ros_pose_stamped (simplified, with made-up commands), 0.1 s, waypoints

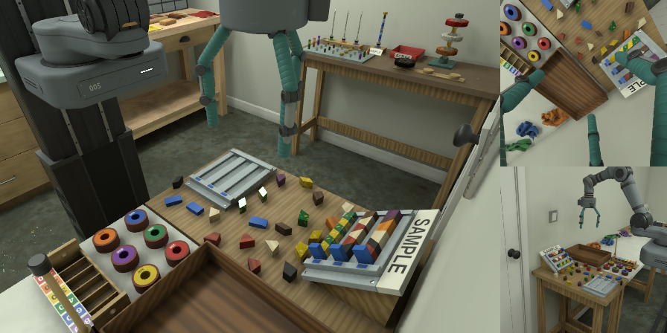R 592 9 314, 0 0 -100, 0 100 0, 128. Base. Camera 830 -295 531, -53 61 -59, 76 65 -1
pose: {position: {x: 0.5920, y: 0.0087, z: 0.3138}, orientation: {x: 0.000, y: 1.000, z: 0.000, w: 0.000}}
gripper: {position: 0.1280}
base: {forward: 0.0000, left: 0.0000, turn_left: 0.000}

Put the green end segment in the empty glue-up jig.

pose: {position: {x: 0.5918, y: 0.0091, z: 0.3138}, orientation: {x: 0.000, y: 1.000, z: 0.000, w: 0.000}}
base: {forward: 0.0001, left: 0.0609, turn_left: 0.001}
